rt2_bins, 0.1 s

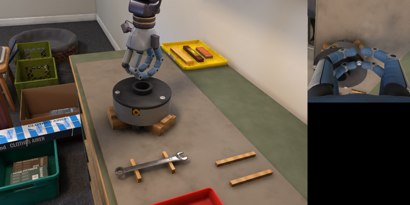R 848 286 104, -1 0 -100, 91 42 0, 6, tips 18 -11 131, 18 12 131, -18 13 131, -18 -12 131. Base. Camera 617 -377 483, 31 77 -56, 94 -35 4

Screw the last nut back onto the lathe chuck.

0 127 128 128 128 127 130 255 128 129 128 128 126 128 128 128 128 128 130 128 128 128 128
